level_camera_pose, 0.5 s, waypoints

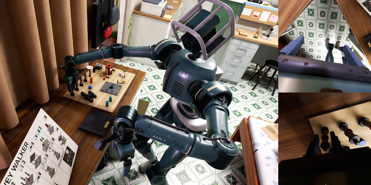R -323 869 1055, -1 100 0, 31 0 95, 32. L 25 639 414, 0 100 0, -37 0 93, 110. Base. Camera 930, 9 62 78, 99 -15 0
R419717514499600500531500595032 L506660354500600500463500593110 B500500500

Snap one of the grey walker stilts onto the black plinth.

R419717514499600500531500595000
